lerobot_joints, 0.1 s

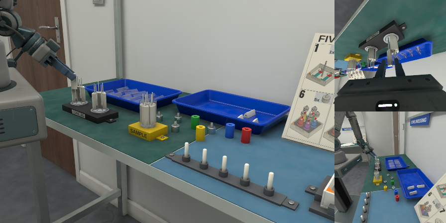R joints -76 32 -8 144 86 -41 -2, 323 235 121, 70 -17 -70, 26 96 3, 23. Torso joints 572. Base. Camera 71 -678 304, 53 79 -31, 83 -56 2
{"j1.pos": -75.9, "j2.pos": 32.4, "j3.pos": -8.2, "j4.pos": 144.3, "j5.pos": 86.3, "j6.pos": -41.0, "j7.pos": -2.5, "grip.pos": 21, "t1.pos": 571.8, "forward.pos": 0.0, "left.pos": 0.0, "turn_left.pos": 0.0}

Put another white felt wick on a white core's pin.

{"j1.pos": -75.9, "j2.pos": 32.2, "j3.pos": -8.2, "j4.pos": 144.3, "j5.pos": 86.5, "j6.pos": -41.0, "j7.pos": -2.7, "grip.pos": 24, "t1.pos": 571.8, "forward.pos": -0.2, "left.pos": 0.0, "turn_left.pos": 0.0}
